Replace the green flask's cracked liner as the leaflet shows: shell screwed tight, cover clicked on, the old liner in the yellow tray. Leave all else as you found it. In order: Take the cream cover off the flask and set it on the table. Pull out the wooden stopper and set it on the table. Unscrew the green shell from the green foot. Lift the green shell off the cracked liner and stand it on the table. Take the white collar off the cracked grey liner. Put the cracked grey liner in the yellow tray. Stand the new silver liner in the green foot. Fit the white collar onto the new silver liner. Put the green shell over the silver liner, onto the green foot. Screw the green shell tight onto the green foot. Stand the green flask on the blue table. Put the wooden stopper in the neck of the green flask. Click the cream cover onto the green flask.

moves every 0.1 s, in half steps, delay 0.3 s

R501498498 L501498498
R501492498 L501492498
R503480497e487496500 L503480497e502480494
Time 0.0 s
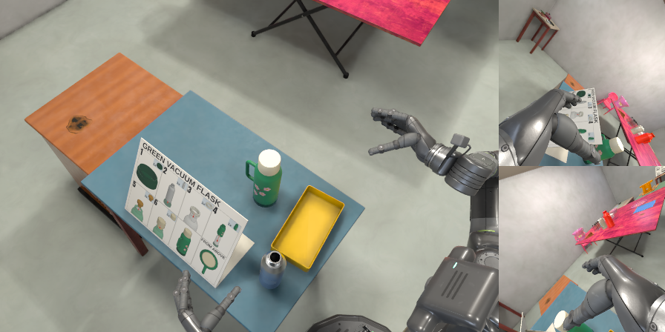C559 R582691391407531521521497598096t515488623i521606624m504606625r487607622l472604602e670729388 L486714304531513594595487470096t515512623i521394624m504394625r487393622l472396602e502772211

R504464495502500501500e481488498 L503464497502500501500e506462489
R505450494e478478495 L504450495e507448488
R504442495e473472496 L504442495e501442493
R501444498e477468494 L501444498e501442496
R500452500e486468492 L500452500e507450495
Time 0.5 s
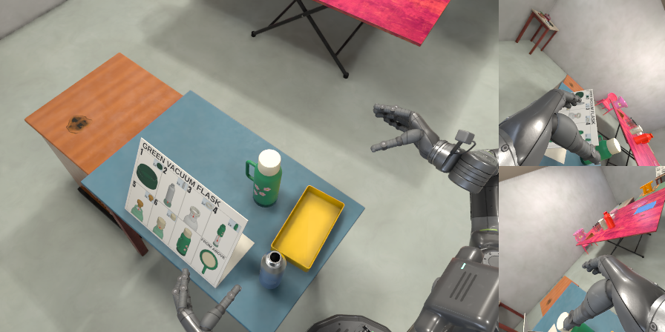C559 R582686390407530521521496598096t515488623i521606624m504606625r487607622l472604602e668728388 L486709304531512594595488470096t515512623i521394624m504394625r487393622l472396602e502768210

R500458500e493470489 L500458500e509456495
R500454500e489468491 L500454500e508452496
R500456500e489470491 L500456500e508454496
R499456502e486470492 L500456500e505452497
R499458502e488472490 L499460502e505456497
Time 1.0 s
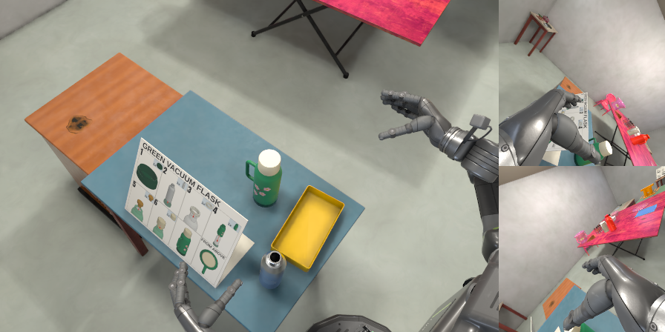C559 R582673390407530521521496598096t515488623i521606624m504606625r487607622l472604602e663720386 L486696304531512594595488470096t515512623i521394624m504394625r487393622l472396602e503754208

R499462502e486476492 L499460502e507456498
R499460502e482476491 L499460502e507456498
R500462503e478480490 L502462501e508458496
R499474502498500499500e480490487 L499474502e512466494
R499488502e478504490 L499488502498500499500e511480496
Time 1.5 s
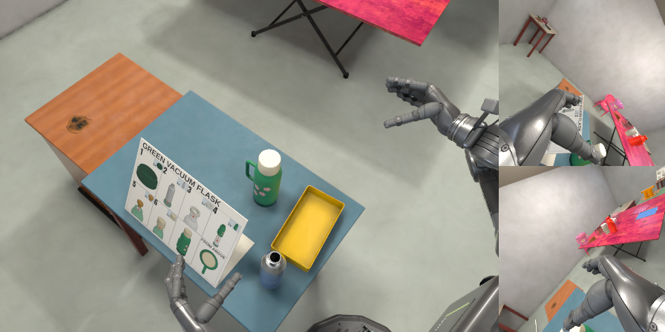C559 R582663390407530521521496598096t515488623i521606624m504606625r487607622l472604602e660713384 L486685304531512594595488470096t515512623i521394624m504394625r487393622l472396602e505743207

Re484508495
hold
R500498500
hold
hold
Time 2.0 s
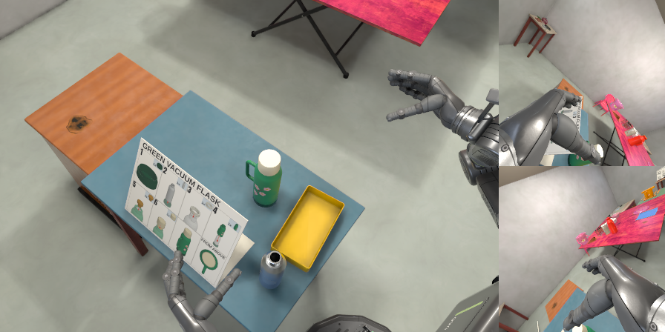C559 R582659391407531521521497598096t515488623i521606624m504606625r487607622l472604602e655711381 L486681304531513594595487470096t515512623i521394624m504394625r487393622l472396602e507736206

B500499501
B499495504
B498489509
B497481514
B497475519
B496469523
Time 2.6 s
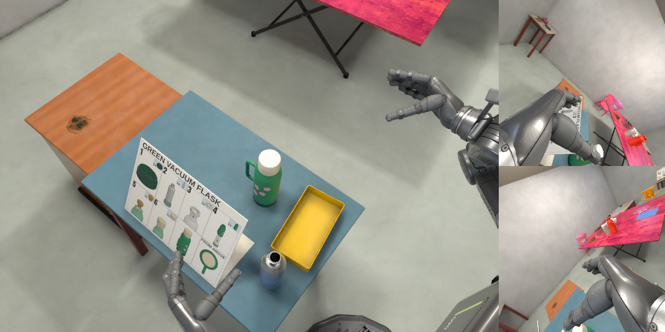C559 R581659391407531520520497598096t515488623i521606624m504606625r487607622l472604602e655711382 L486681304531513594595487470096t515512623i521394624m504394625r487393622l472396602e508736207

B495463528
B495457532
B495451537
B494447541
B493443544
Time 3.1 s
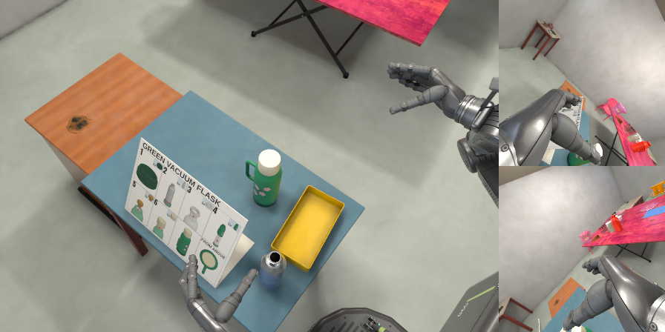C559 R584659396406531514514497599096t515488623i521606624m504606625r487607622l472604602e658711393 L495681303524513596597487477096t515512623i521394624m504394625r487393622l472396602e523736207

B493439547
B493436548
B493433550
B493430553
B493427556
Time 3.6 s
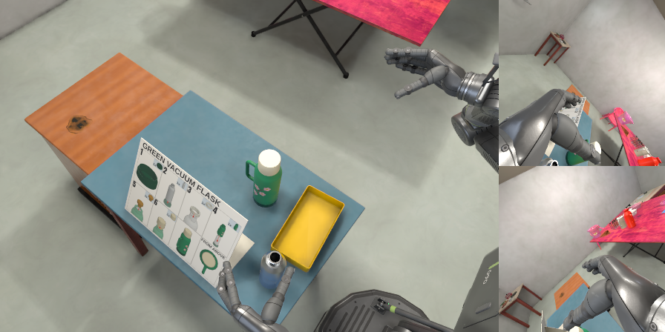C559 R586659408405531500499497600096t515488623i521606624m504606625r487607622l472604602e660711416 L512681302510513599599487492096t515512623i521394624m504394625r487393622l472396602e554736212

B493427556
B493426556
B493428555
B492428555
B493430554
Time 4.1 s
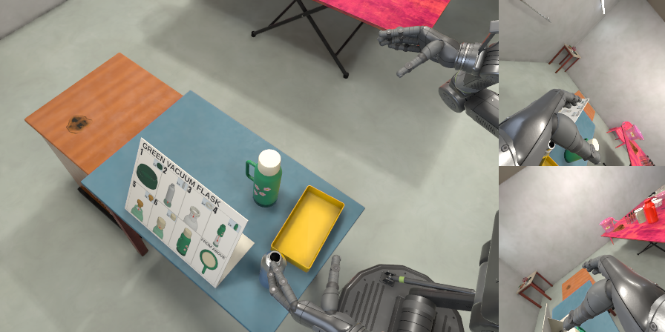C559 R587658424407531481479497598096t515488623i521606624m504606625r487607622l472604602e658711445 L534681306491513599599487511096t515512623i521394624m504394625r487393622l472396602e593736225

B493431552
B493434550
B493437547
B494441545
B494445542
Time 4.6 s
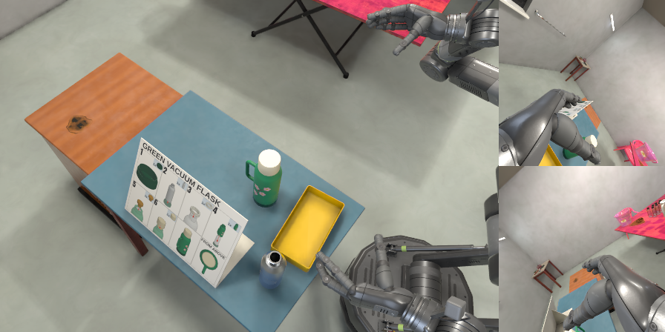C559 R585658440412531464461497592096t515488623i521606624m504606625r487607622l472604602e650711474 L556681314472513595595487530096t515512623i521394624m504394625r487393622l472396602e629736246

B494450538
B494455534
B495460530
R500498497 B496467526
B497473521
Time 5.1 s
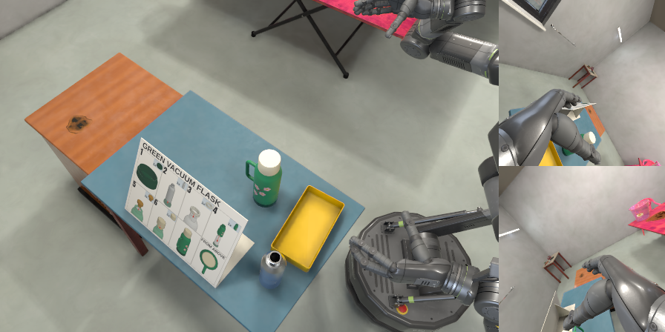C559 R581659453419531450447497585096t515488623i521606624m504606625r487607622l472604602e640711496 L572681324457513589589487544096t515512623i521394624m504394625r487393622l472396602e655736268

B497479516
B498485511
B499493506
B500497503
B501495504
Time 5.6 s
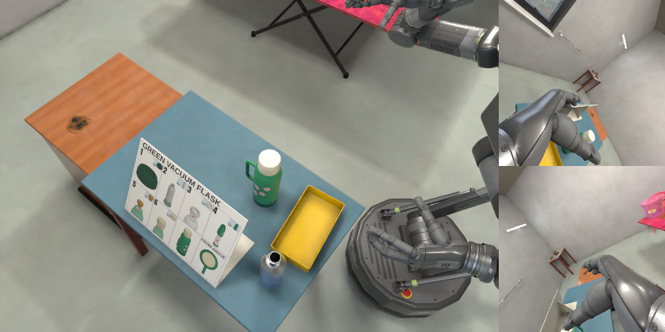C559 R577659459424531443440497580096t515488623i521606624m504606625r487607622l472604602e632711508 L580681330449513585584487552096t515512623i521394624m504394625r487393622l472396602e668736282

B504488509
B506481514
B508474519
B510468524
B512463528
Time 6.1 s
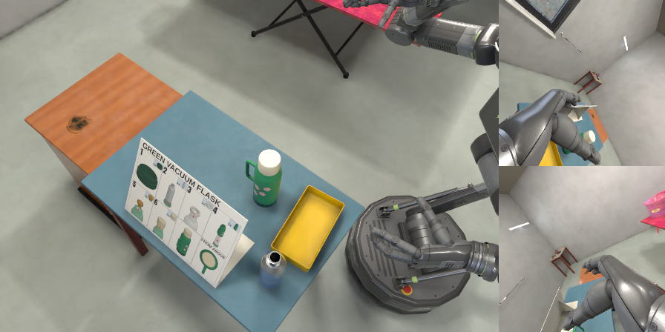C559 R576658459425531442438496578096t515488623i521606624m504606625r487607622l472604602e630711511 L581681330448512584583487554096t515512623i521394624m504394625r487393622l472396602e670736285

B514458532
B516453536
B518448541
B519444543
B521440546
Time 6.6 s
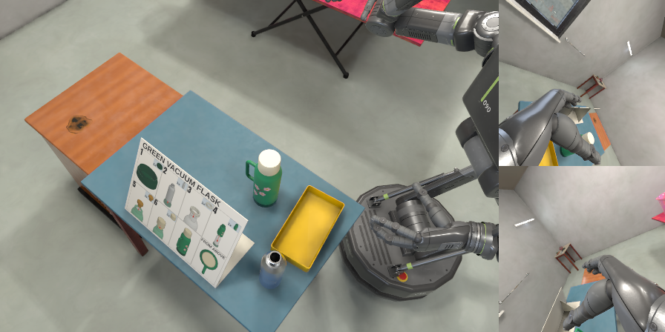C559 R564659466430531435431497573096t515488623i521606624m504606625r487607622l472604602e614711521 L581681338440513579578487561096t515512623i521394624m504394625r487393622l472396602e673736300

B522437548
B523434551
B524432553
B525431553
B525429554
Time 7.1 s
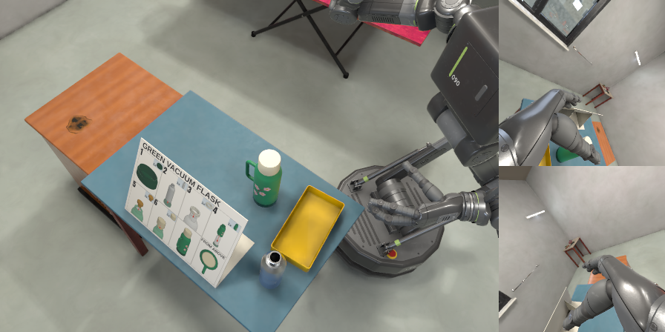C559 R543659473441531425421497561096t515488623i521606624m504606625r487607622l472604602e583711535 L580681350429513569568487572096t515512623i521394624m504394625r487393622l472396602e677736326

B526428555
B525429555
B525429555
B525431554
B524433551
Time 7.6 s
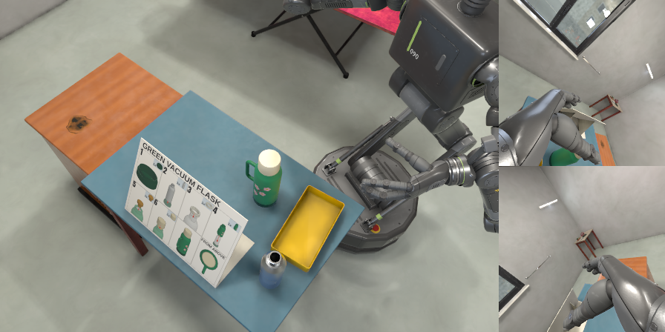C559 R516659478457531415410497544096t515488623i521606624m504606625r487607622l472604602e543711546 L576681363417513554552487584096t515512623i521394624m504394625r487393622l472396602e675736359

B523435550
B522438548
B521442545
B518446541
B517450538
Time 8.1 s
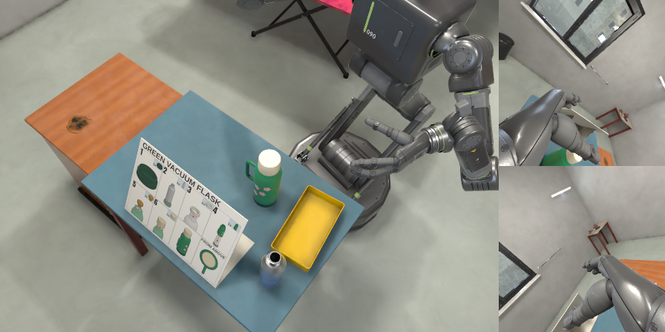C559 R488659477474531409404497527096t515488623i521606624m504606625r487607622l472604602e502711549 L569681376408513537536487593096t515512623i521394624m504394625r487393622l472396602e668736390

B515455535
B514460531
B511465527
B509471522
B507477517
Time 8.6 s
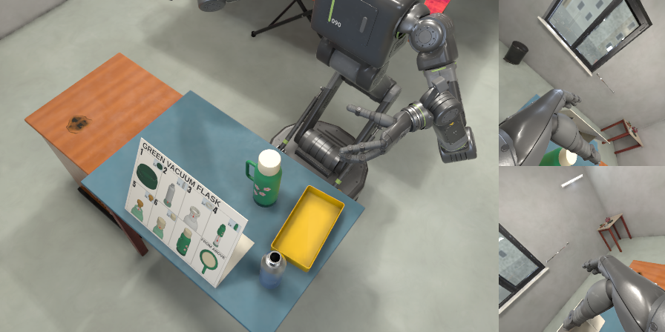C559 R467659472487531406401497512096t515488623i521606624m504606625r487607622l472604602e471711546 L562681384404513523522487597096t515512623i521394624m504394625r487393622l472396602e658736413

B505484512
B503491507
hold
hold
hold
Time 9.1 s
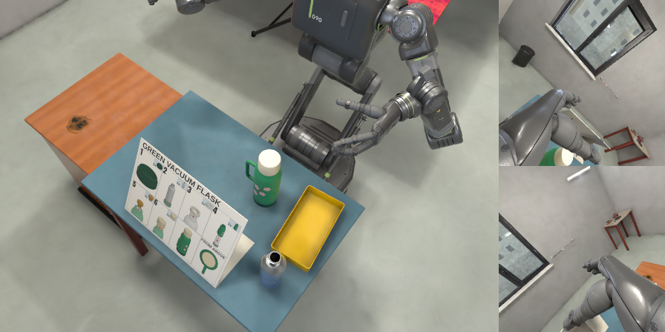C559 R457659469494531405400497505096t515488623i521606624m504606625r487607622l472604602e455711542 L557681388402513516514487598096t515512623i521394624m504394625r487393622l472396602e651736424

hold
hold
R500502497 L491492495494498501500
R502504491503498500500 L483486489486496502500
R508512478504496498500 L472478477473492501500
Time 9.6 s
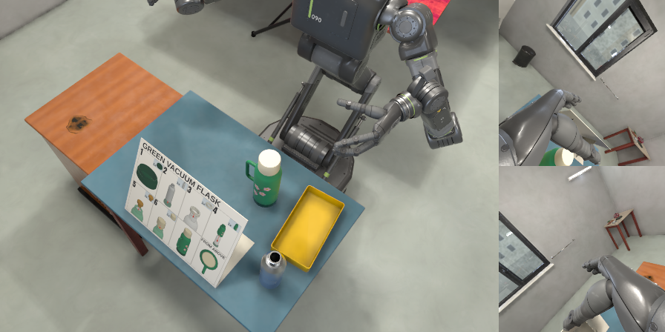C559 R457658468495531405400497504096t515488623i521606624m504606625r487607622l472604602e454711542 L558681388402513515514487598096t515512623i521394624m504394625r487393622l472396602e651736425

R509520466508492496500 L461472471459488503500
R513530452511490496500 L449468471440488501500
R515536443513488497500 L439474480426492497500
R520540439513488497500 L444494496418502490500
R525542440514488496500 L452522512416510483500
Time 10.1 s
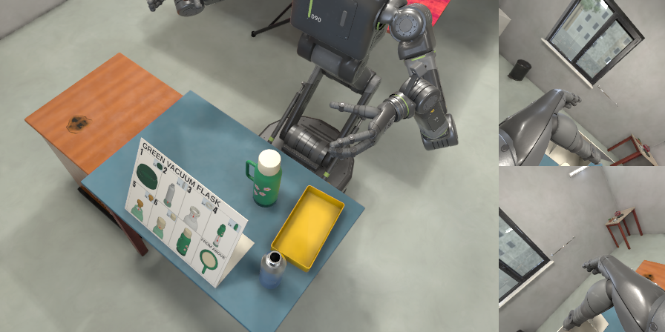C559 R458661464498534406400498502096t515488623i521606624m504606625r487607622l472604602e455712540 L553677384401514508509505599096t515512623i521394624m504394625r487393622l472396602e646735422

R529542441515488497500 L471556526424520477500e580456500
R532542444514488498500 L489582532439524474500e611420497
R534542445513488500500 L511598534459526472500e623386497
R535542446513486500500 L526602534476526473500e611360497
R535542451513488500500 L536588529495522478500
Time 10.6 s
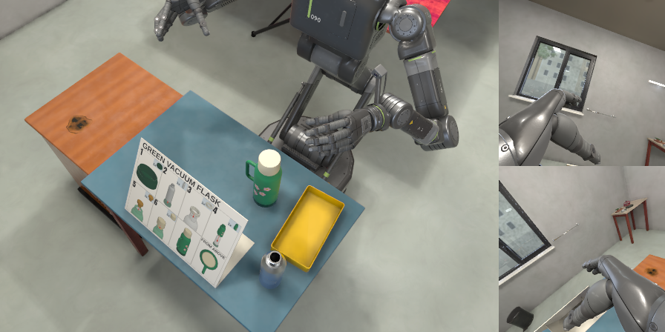C559 R464672449509545411400501491096t515488623i521606624m504606625r487607622l472604602e457714531 L540680383404527499518565574096t515512623i521394624m504394625r487393622l472396602e649732421

R534540455513488500500 L540574524508516483500
R537540458513488500500 L544564525529512490500
R539544457513488500500 L550562530551508495500
R542544457513488503500e514506473 L545552531572502504500
R545546457513488503500e515504471 L531540528584494511500
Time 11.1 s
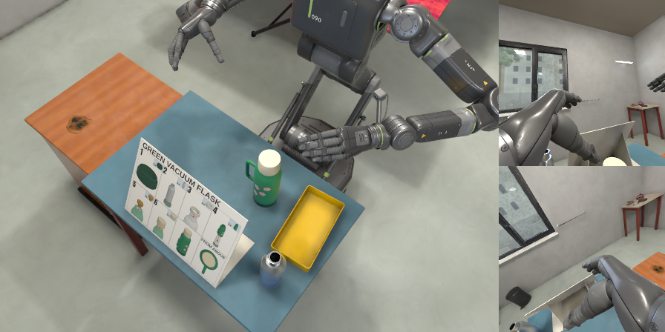C559 R474684436518555418402503480096t515488623i521606624m504606625r487607622l472604602e461717523 L546704390412547511545571555096t515512623i521394624m504394625r487393622l472396602e672702421

R545544460512486504500 L518534519587488519500
R547548461513486503500 L511540512586482523500
R549548462512486504500 L504558501578474524500
R549546465512488504500 L501578493566466523500
R552546467512488507500 L496598492548462513500
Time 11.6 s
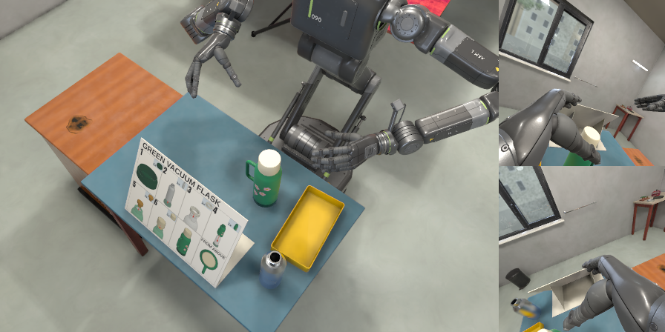C559 R485696425525564428405503470096t515488623i521606624m504606625r487607622l472604602e465719515 L555716397409526533540530586096t515512623i521394624m504394625r487393622l472396602e679692425

R555546470512486507500 L491614495533460501500
R554546471512486507500e520504472 L484618507514466488500e463582498
R554546474512486507500e519502474 L477618520504470480500
R549542478509488508500 L476602527493478474500
R545538482509488508500 L479588529488484470500
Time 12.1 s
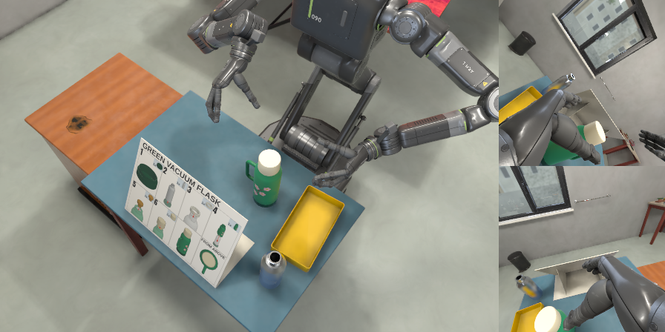C559 R499708416529573438409502459096t515488623i521606624m504606625r487607622l472604602e471721507 L555736395401497511511486598096t515512623i521394624m504394625r487393622l472396602e675706425

R536530488508490506500 L486568527484490472500
R530524491506492505500 L490552525483494473500
R519516495 L493536518485498480500
R513510497502496501500 L496522512488500486500
R506504499502498501500 L498508506
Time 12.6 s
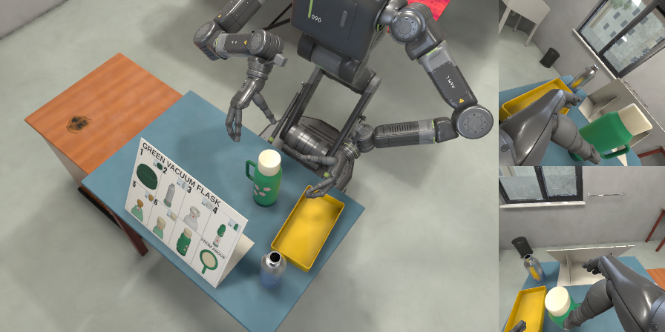C559 R511719411530580449413501450096t515488623i521606624m504606625r487607622l472604602e476722502 L550762400402518492490491599096t515512623i521394624m504394625r487393622l472396602e665724425

L498500506497500497500
hold
hold
hold
hold
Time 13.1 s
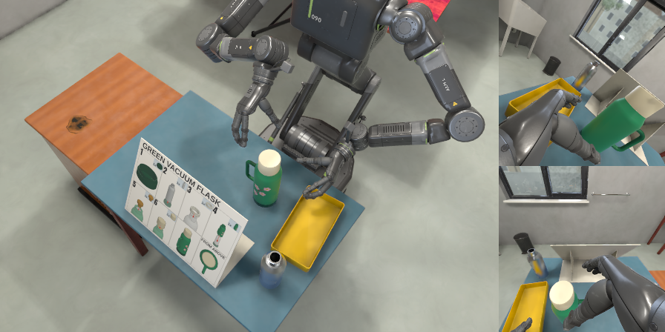C559 R514722410530582451415500448096t515488623i521606624m504606625r487607622l472604602e478723500 L550768402405528489489500599096t515512623i521394624m504394625r487393622l472396602e663727426

hold
R499498504 L499496502
R498496506
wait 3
R501504498t500504501i500497501m500496500r500496500l500497502 L492500501
R503510493i500495501m500495500r500495500 L482502501500500503500
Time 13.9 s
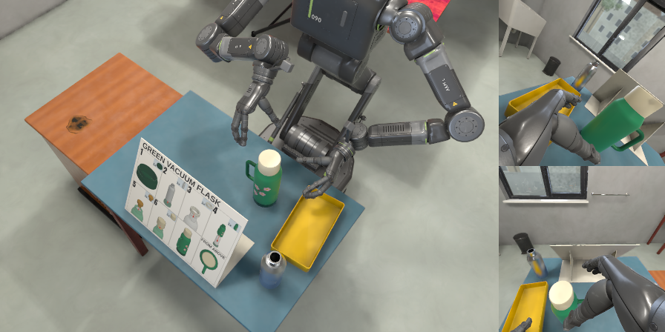C559 R514722410530582451415500448096t515488623i521606624m504606625r487607622l472604602e478723500 L550767402405528489489500599096t515512623i521394624m504394625r487393622l472396602e663728426

R508520486t500504501m500495500r500495500l500497502 L463506498499500507500
R512526479t500506500i500494500m500495500r500495500l500496502 L450510495500500510500
R514532476t500505500m500495500r500495500 L438512494500500510500
R514534476t500511502i500495501m500497500l500497501 L437512493500498510500
R512532479t500501500i500499500m500498500l500501500 L441508494498498509500
R512530482l500499500 L444506496
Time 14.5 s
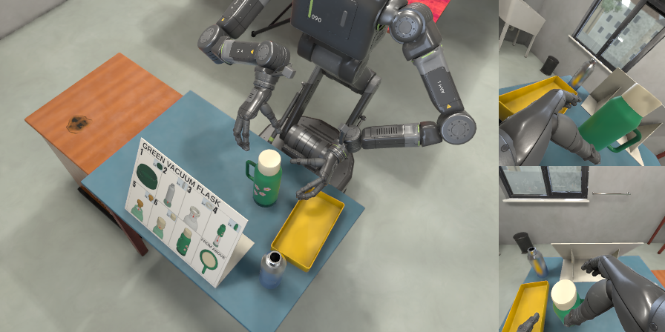C559 R516726407530582451415500448091t515494624i521599625m504600625r488600622l472600605e480724499 L543769401403524489489500599096t515512623i521394624m504394625r487393622l472396602e658733427

R510526485l501499501e508504496 L448502497500500503500e454518496
R510522488i500501500 L456500498
R508518491 L463498498
R506516492 L470498499
R504510495l500501500 L477496500
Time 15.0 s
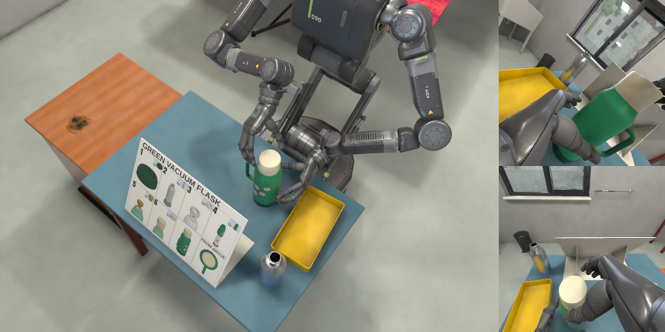C559 R519735402530582452415500448083t515498624i521596625m504597625r488597622l472597606e484727498 L528771399402517488488500599096t515512623i521394624m504394625r487393622l472396602e645741427

R501506498 L486498502
hold
R500498503
hold
hold
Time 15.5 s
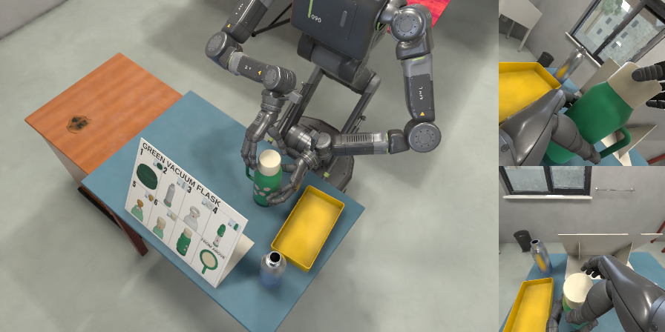C559 R521738399530582451415500448084t515497624i521596626m504597625r488597622l473597606e486728497 L521771398402517489488499599096t515512623i521394624m504394625r487393622l472396602e638743427

hold
R500498503t500506500i500495500m500494500r500495500l500495502 Lt500495501i500505501m500506500r500506500l500504502
R500500503t500511500i500489500m500489500r500489500l500489503 Lt500489501i500511501m500511500r500511500l500508504
R500498503t500512500i500489500m500488500r500488500l500488502 Lt500489501i500512501m500512500r500512500l500507504
R500496503t500512500i500489500m500488500r500488500l499489500 Lt500488500i500512500m500512500r500512500l500505502
Rt500506500i500494500m500493500r500494500l499497499 Lt500495501i500502500m500501500r500506500l501505502
Rt500511500m500499500l499502499 Lt500478501i500508501m500503500r500503500
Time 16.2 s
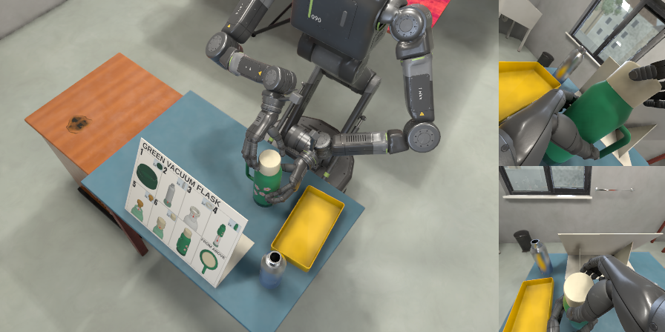C559 R521739399530582451415500448068t515505624i521588626m504588625r488589622l473587610e486728497 L521771398402517488488499599086t515504624i521403626m504402625r488402622l472401605e638743427

Rt502529496i500489499m500496499 Lt502460497i499517501m500507500r500505500
Rt504544489i499480497m500490498 Lt502453493i499523500m500511499r500507501
Ri499478497 Lt502456494
Rt503543487i499473495m501483496r500497500l500498500 L500498500t502455492i500526499m500514499l500502501
Rt503542487r500496500l500496500
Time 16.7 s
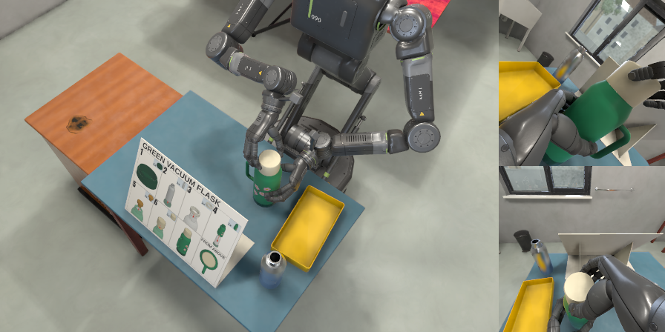C559 R521739399530582451415500448058t515512625i521585626m504585626r488581622l472583609e486728497 L521771399402517489488499599076t516498625i521407626m504406625r487405621l473407608e638743427

hold
R497492503
R497488503r500494499
R499480504497500500500
R499468504t503541488i499474496m500484497
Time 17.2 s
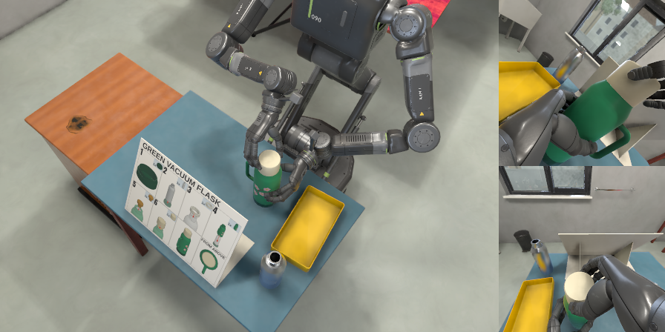C559 R521739399530582452415500448057t516513625i521584625m504584625r488578622l472579609e486728497 L521771398402518489488500599075t516497625i521408626m504407625r487405622l473408608e638743427

R499456504t503539489i500475496
R499458504t502538490i500476497m501486498r500497500
R497456507t501537491i500477497r500498500
R490458512t501536491i499478497
R473474524t501535491e473488514
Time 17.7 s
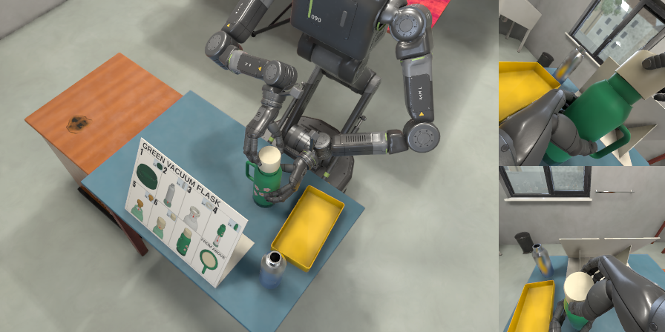C559 R521733399530582451415500448057t516512625i521584625m503584625r487576621l472579609e486727496 L521771398402518488488500599075t516497625i521407626m504406625r487405622l473408608e638743427

R454494535498500499500
R438520545t501536491
R430542549500498497500t501538490i499477496
R430558546i499476496
R431564542500498497500e466526580
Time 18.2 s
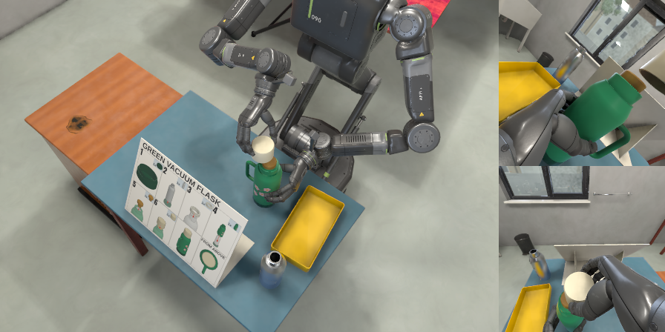C559 R514727404530581450415500448057t516512625i521584625m504584626r487577622l472579609e481724497 L521771398402518488488500599075t516497625i521407626m504406625r487405622l473408608e638744427

R434572537501498498500e471522577
R438578532504498498500e479518571
R442584528e488518562
R442586525503500500500
R443588523502500501500
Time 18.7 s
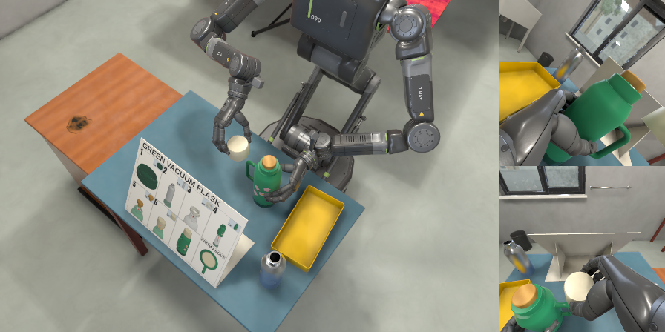C559 R497743414533581451416502446057t516512625i521584625m504584626r487577622l472579609e472731517 L521771398402518488488500599075t516497625i521407626m504406625r487405622l473408608e638744427

R441586522500500503500 Lt501455492i499525499r501507500
R437586524
R439582525497502503500t501537490i500477497r501498500
R446572523497504503500e499510533
R457562519497504503500e501508524
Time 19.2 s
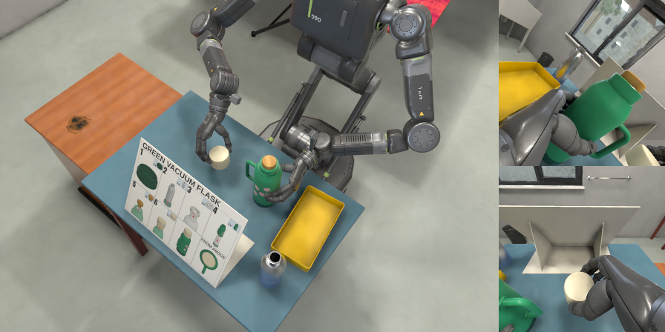C559 R482766419533582453416502446057t516512625i521584625m504584626r487577622l472579609e470736531 L521771398402518488488500599075t515497625i521407626m504406625r488405622l473408608e638743427

R472550513
R487540507
R496530502
R499522502
R499514502
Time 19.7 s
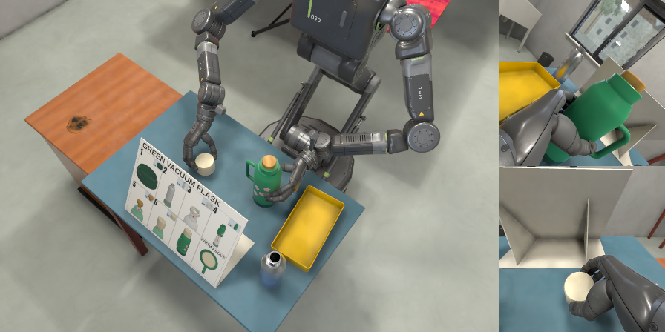C559 R470782423530582452415500447057t515512625i522584625m504584626r488577622l472579609e470738539 L521771398402518488488500599075t515497625i521407625m504406625r488405621l473408608e638744427

R502508501
hold
R502500501
hold
Lm501514499r501508501
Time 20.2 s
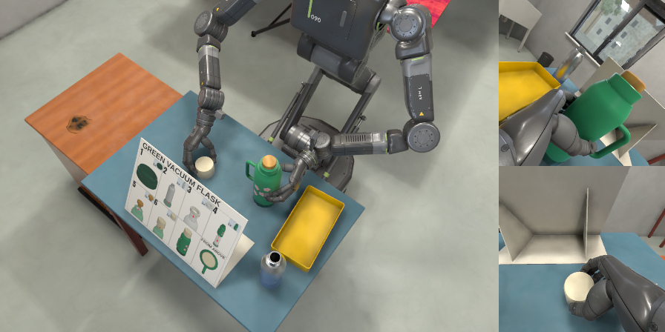C559 R470787423530582451415500447057t515512625i522584625m504584626r488577622l472579609e472740539 L521771398402518488488500599075t515497625i521407625m504406625r488405621l473408608e638744427

hold
Rt501519497i499488499m500493499r500498500
R502500501t500499500i500499500m500499500r500499500
Ri500501500m500501500r500501500l500501500
Rt500499500i500502500m500502500r500503500l500502500
Ri500503500m500503500r500504500l500503500
Rt500499500i500503500m500503500r500504500l500504500
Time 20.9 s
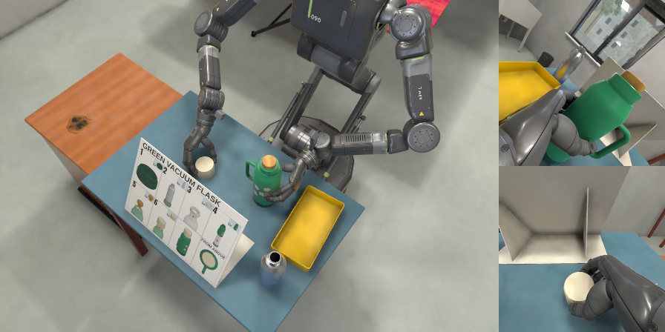C559 R470788423530582452415500447059t515510624i522584625m504584626r488577622l472579609e472740539 L521771398402518488488500599075t515497625i521407625m504406625r488405622l473408608e638744427

R500496500t500490499i500508500m500508500r500511500l501509500
Rt500490500i499509500m500509500r500512500l501510499
R500490500t500494500i499505500m500505500
R502484501i499499500m500500499l500504499
R503468500t500501500i500497500m500498500
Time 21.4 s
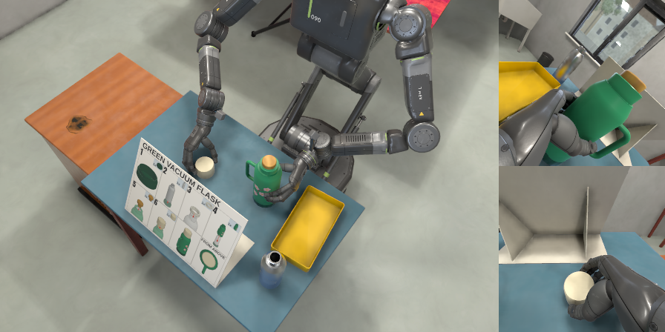C559 R470788423530582452415500447068t515506624i522590626m504589626r488584622l472586609e472741539 L521771398402518488488500599075t515497625i521407625m504406625r488405622l473408608e638744427

R509448495
R520430485502496504500t500501500m500499500
R536422475507494508500e486476463
R553420466508492512500e491474444
R567420459512492514500e501476429
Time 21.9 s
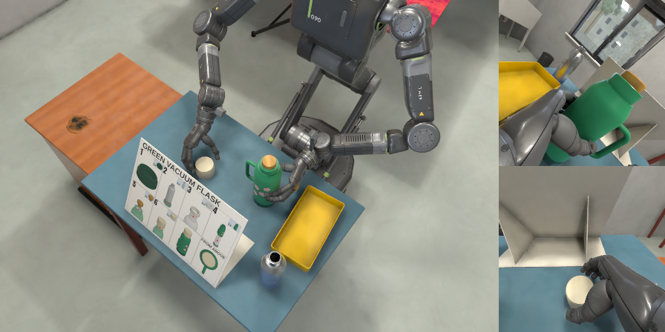C559 R470782423530582451415500447077t515500624i521593626m504593625r488593622l472594607e471739538 L521771398402518488488500599075t515497625i521407625m504406625r488405622l473408608e638744427

R575426458515492517500e511476416
R585428458516492518500e520474405
R588432461519492521500e526468400
R590432462521492522500e534460394
R590432462524494522500e543450389
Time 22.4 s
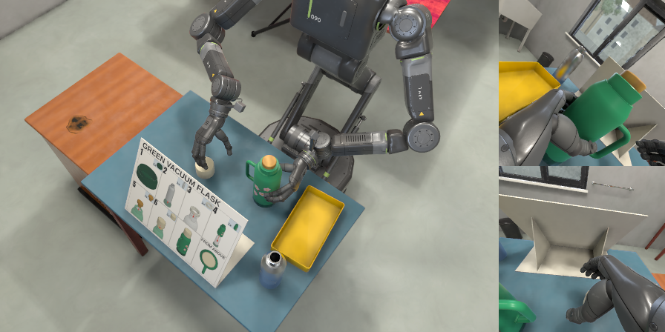C559 R484763414524588460418496442077t515501624i521592626m504592625r488593622l472594607e471733524 L521771398402518488488500599075t515497625i521407625m504406625r488405622l473408608e638743427

R590432465526494519500e553444389
R587430462529494515500e562434391
R581428463528496513500e569424399
R568440467524496512500e559418417 Lm500514499r500507500l501501500
R551456475521498509500e546422440
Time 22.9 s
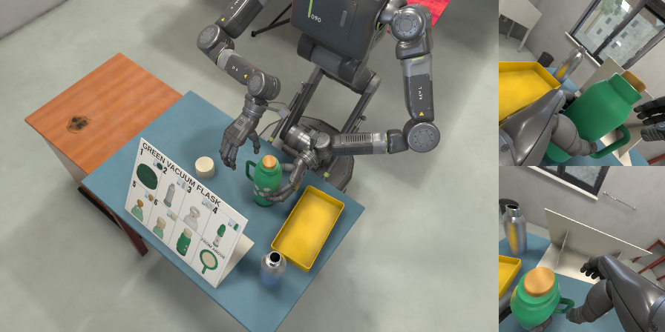C559 R506747405509597479423493436077t515501624i521592626m504592625r488593622l472594607e480723497 L521771398402518488488500599075t515497625i521407625m504406625r488405622l473408608e638743427

R530484485515498504500e529446464 Ll501502501
R515502494507500501500e514470483 Lr500508501l501501500
R504516498e503490497
R500514500e497496500
R499508502e497496500
